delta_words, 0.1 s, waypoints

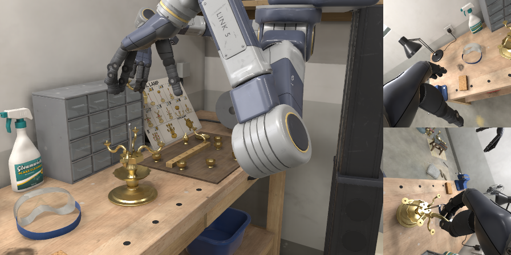R -166 204 1166, -25 97 -5, 17 0 -98, 5, tips 16 36 125, 24 56 126, 7 56 125, -10 43 56, -22 42 51. L -82 122 695, 0 100 0, 96 0 -28, 96, tips 15 12 123, 21 -106 124, 4 -106 125, -13 -107 122, -28 -104 102. Base. Camera 536, 0 28 96, 100 0 0

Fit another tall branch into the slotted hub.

R left 27 up 20 near 50 ccw 5 close 5t501511497i499494498m500495498r500500500l501499501 L right 1 tipaway 0 B500500500
